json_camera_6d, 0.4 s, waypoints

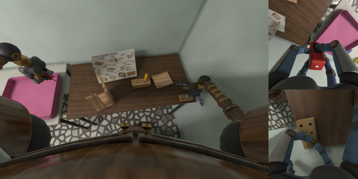R 528 52 1105, 0 42 91, 73 -62 29, 20, tips 0 -20 163, 145 0 158, 0 19 163, -146 0 158. L -611 -102 775, -17 23 96, -10 96 -25, 31, tips 0 25 176, 15 -12 173, -21 -25 176, -34 13 179. Base. Camera 1078, 0 -42 -91
{"right": {"position": [0.528, 0.052, 1.105], "rotation": [-0.681, -0.663, 0.310, 0.732, -0.618, 0.288], "gripper": 0.020, "thumb": [0.000, -0.020, 0.163], "index": [0.145, 0.000, 0.158], "middle": [0.000, 0.019, 0.163], "ring": [-0.146, 0.000, 0.158]}, "left": {"position": [-0.611, -0.102, 0.775], "rotation": [0.981, 0.139, 0.137, -0.101, 0.963, -0.249], "gripper": 0.031, "thumb": [0.000, 0.025, 0.176], "index": [0.015, -0.012, 0.173], "middle": [-0.021, -0.025, 0.176], "ring": [-0.034, 0.013, 0.179]}, "base": [0.000, 0.000, 0.000]}

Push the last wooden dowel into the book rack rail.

{"right": {"position": [0.529, 0.056, 1.114], "rotation": [-0.681, -0.663, 0.310, 0.732, -0.618, 0.286], "gripper": 0.020, "thumb": [0.000, -0.020, 0.163], "index": [0.146, 0.000, 0.157], "middle": [0.000, 0.020, 0.163], "ring": [-0.146, 0.000, 0.158]}, "left": {"position": [-0.611, -0.102, 0.774], "rotation": [0.981, 0.139, 0.138, -0.101, 0.963, -0.249], "gripper": 0.016, "thumb": [0.005, -0.003, 0.158], "index": [-0.012, -0.002, 0.153], "middle": [-0.009, 0.015, 0.150], "ring": [0.022, 0.006, 0.134]}, "base": [0.000, 0.000, 0.000]}
